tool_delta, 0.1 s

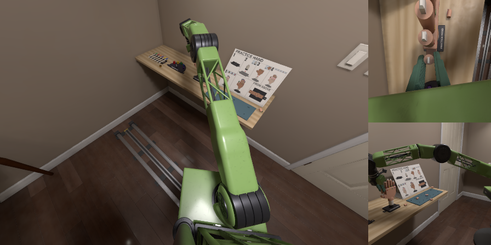R 109 560 1067, 37 90 -20, -47 0 -88, 20. Base. Camera 725, 0 82 58, 100 0 0

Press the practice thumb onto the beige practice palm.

R498499504500499499480 B500500500
